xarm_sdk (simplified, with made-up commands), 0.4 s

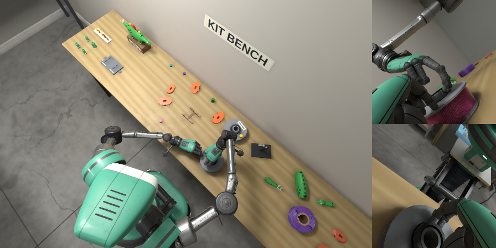R 494 -124 68, 0 0 -100, -100 4 0, 52, tips 15 15 124, 25 82 126, 6 83 125, -10 40 58, -21 40 53. L 463 -49 42, 27 -71 -65, -23 61 -76, 11, tips 15 -28 124, 15 -65 125, 6 -44 74, -10 -40 66, -22 -39 59. Base. Camera 235 -178 1228, 25 26 -93, 70 -72 -1
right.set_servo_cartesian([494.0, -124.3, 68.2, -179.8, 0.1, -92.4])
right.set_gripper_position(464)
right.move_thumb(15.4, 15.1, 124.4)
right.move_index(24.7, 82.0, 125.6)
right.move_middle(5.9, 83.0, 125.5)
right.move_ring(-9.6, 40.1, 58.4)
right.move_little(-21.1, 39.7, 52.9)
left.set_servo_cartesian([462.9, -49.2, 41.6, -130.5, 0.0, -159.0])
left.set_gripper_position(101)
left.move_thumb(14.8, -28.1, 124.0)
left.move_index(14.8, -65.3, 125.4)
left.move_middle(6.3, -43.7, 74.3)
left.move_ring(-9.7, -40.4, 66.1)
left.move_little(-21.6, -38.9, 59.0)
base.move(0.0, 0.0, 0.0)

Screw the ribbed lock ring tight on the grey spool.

right.set_servo_cartesian([496.4, -124.6, 65.9, -180.1, 0.4, -128.4])
right.set_gripper_position(334)
right.move_thumb(17.4, 44.9, 117.5)
right.move_index(22.7, 65.0, 122.6)
right.move_middle(5.6, 64.1, 121.5)
right.move_ring(-9.7, 41.0, 57.1)
right.move_little(-21.2, 40.9, 51.3)
left.set_servo_cartesian([464.1, -48.3, 27.7, -132.1, -0.3, -159.0])
left.set_gripper_position(2)
left.move_thumb(14.9, -28.1, 124.0)
left.move_index(18.8, -41.0, 117.2)
left.move_middle(6.3, -43.7, 74.2)
left.move_ring(-9.7, -40.4, 66.3)
left.move_little(-21.3, -38.9, 59.1)
base.move(0.0, -0.1, 0.0)
